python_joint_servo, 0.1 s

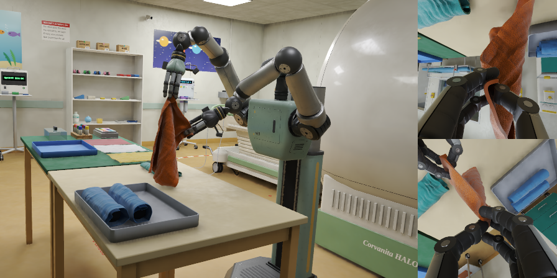R joints 148 2 -130 61 -72 60 90, 615 -52 1185, 25 14 -96, 52 82 26, 0, tips 0 -7 144, 23 -2 143, 0 10 149, -23 -4 144. L joints 138 15 -109 129 -56 -26 91, 526 -60 1028, 77 -36 -53, 43 90 1, 0, tips 0 8 145, 23 7 143, 0 -9 148, -23 3 143. Torso joints 573. Base. Camera 1292 1311 1233, -53 -83 -15, -84 53 5
right.servo_j([2.584, 0.032, -2.273, 1.063, -1.255, 1.049, 1.576])
right.gripper.move(0.000)
right.move_thumb(0.000, -0.007, 0.144)
right.move_index(0.023, -0.002, 0.143)
right.move_middle(0.000, 0.010, 0.149)
right.move_ring(-0.023, -0.004, 0.144)
left.servo_j([2.415, 0.257, -1.909, 2.253, -0.983, -0.449, 1.586])
left.gripper.move(0.000)
left.move_thumb(0.000, 0.008, 0.145)
left.move_index(0.023, 0.007, 0.143)
left.move_middle(0.000, -0.009, 0.148)
left.move_ring(-0.023, 0.003, 0.143)
torso.move(0.573)
base.move(0.000, 0.000, 0.000)

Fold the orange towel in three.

right.servo_j([2.562, 0.098, -2.210, 1.088, -1.270, 1.015, 1.646])
right.move_thumb(0.000, 0.002, 0.139)
right.move_index(0.023, -0.002, 0.144)
right.move_middle(0.000, -0.003, 0.144)
right.move_ring(-0.023, -0.004, 0.143)
left.servo_j([2.430, 0.353, -1.882, 2.264, -0.939, -0.324, 1.430])
left.move_thumb(0.000, -0.007, 0.137)
left.move_index(0.023, 0.008, 0.143)
left.move_middle(0.000, 0.004, 0.143)
